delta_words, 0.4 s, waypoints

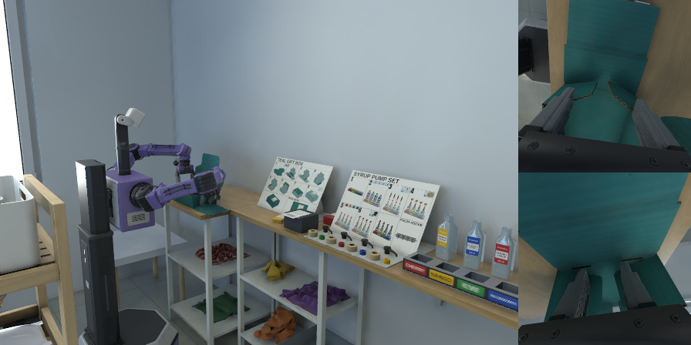R -296 572 2122, -36 82 45, -78 0 -63, 45. L -439 519 2310, 3 100 -5, 80 0 60, 83. Base. Camera 602, 0 19 98, 100 0 0

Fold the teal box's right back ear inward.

R left 28 down 7 away 37 tipaway 0 open 49 L right 1 down 10 away 1 tipleft 1 open 1
